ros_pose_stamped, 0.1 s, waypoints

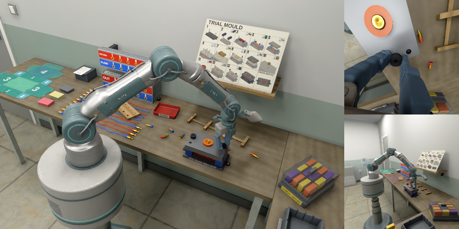R 581 -371 119, 8 -3 -100, 91 -40 9, 27. Camera -377 -811 1059, 62 51 -60, 65 -76 2
pose: {position: {x: 0.5806, y: -0.3714, z: 0.1190}, orientation: {x: 0.836, y: 0.547, z: 0.027, w: 0.034}}
gripper: {position: 0.0267}

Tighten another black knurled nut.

pose: {position: {x: 0.5782, y: -0.3739, z: 0.1191}, orientation: {x: 0.908, y: 0.416, z: 0.021, w: 0.041}}
gripper: {position: 0.0178}
